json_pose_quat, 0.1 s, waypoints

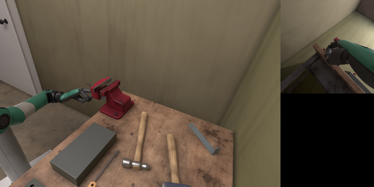R 98 420 846, 83 27 -49, 32 49 81, 0, tips 45 96 117, 42 134 150, 7 50 80. Camera 761 -14 1454, -48 68 -55, 78 62 8
{"arm": {"position": [0.098, 0.420, 0.846], "rotation": [0.366, 0.369, 0.780, 0.348], "gripper": 0.000, "thumb": [0.045, 0.096, 0.117], "index": [0.042, 0.134, 0.150], "middle": [0.007, 0.050, 0.080]}}

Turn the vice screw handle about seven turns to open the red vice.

{"arm": {"position": [0.099, 0.420, 0.845], "rotation": [0.365, 0.374, 0.779, 0.347], "index": [0.039, 0.133, 0.150]}}
